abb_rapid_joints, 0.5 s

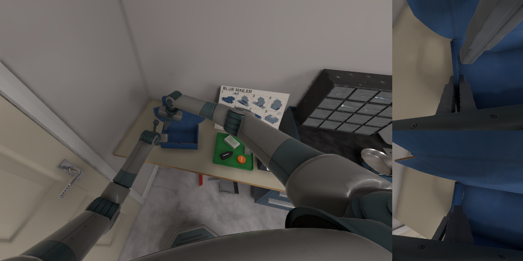R joints 63 6 -74 54 67 -64 59, 757 49 107, 17 31 -93, -22 -91 -35, 0. L joints 27 9 -34 81 9 -60 19, 743 80 38, 62 -16 -77, -26 -97 0, 9. Torso joints 924. Base. Head -12 50. Camera 132 -15 794, 63 -13 -77, -21 -98 0
T_ROB_R: MoveAbsJ [62.8,5.9,-73.9,54.3,66.6,-63.9,59.0], vmax, fine, tool0;
T_ROB_R: g_MoveTo 0.0;
T_ROB_L: MoveAbsJ [26.7,9.1,-34.2,80.6,9.3,-60.2,19.3], vmax, fine, tool0;
T_ROB_L: g_MoveTo 8.6;
Set_torso [924.0];
Set_base [0.0,0.0,0.0];
Set_head [-12.0,50.0];

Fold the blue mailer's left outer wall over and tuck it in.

T_ROB_R: MoveAbsJ [61.3,-2.3,-71.5,35.3,69.2,-57.4,47.0], vmax, fine, tool0;
T_ROB_R: g_MoveTo 0.2;
T_ROB_L: MoveAbsJ [26.8,8.7,-34.2,77.7,9.4,-57.5,18.9], vmax, fine, tool0;
T_ROB_L: g_MoveTo 7.8;
Set_base [0.0,0.1,0.0];
